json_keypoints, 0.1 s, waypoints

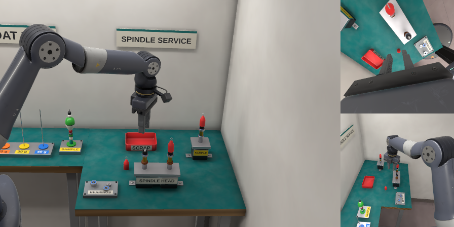R 593 131 196, -1 0 -100, -64 -77 1, 30. Base. Camera 186 -1042 921, 34 81 -48, 93 -36 6
{"arm": {"points": [594.8, 131.1, 315.5, 609.5, 150.4, 195.4, 577.5, 112.1, 195.7]}, "base": [0.0, 0.0, 0.000]}

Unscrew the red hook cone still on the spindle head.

{"arm": {"points": [615.4, 108.6, 326.5, 632.7, 127.5, 206.3, 595.5, 89.9, 206.7]}, "base": [0.6, 0.2, 0.001]}
